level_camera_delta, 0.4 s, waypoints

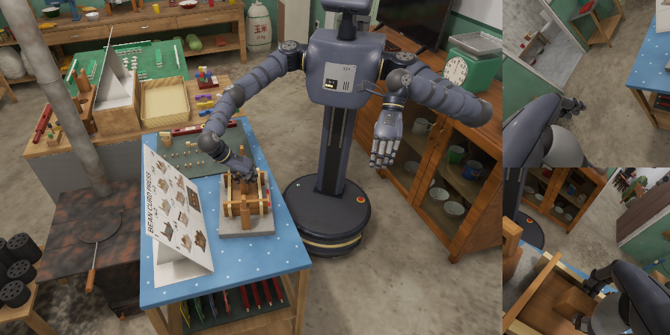R -70 825 881, 0 100 -1, 100 0 7, 23, tips 15 27 125, 23 65 125, 6 65 126, -10 42 56, -22 41 51. L 358 660 806, 0 100 0, 38 0 93, 96, tips 15 12 123, 21 -106 124, 4 -106 125, -13 -107 122, -28 -104 102. Base. Camera 957, -3 65 75, 100 5 0

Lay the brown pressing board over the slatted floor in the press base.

R501518500500500501485t501513497i499495499m499493498r499499501l501500500 L500500500 B500500500
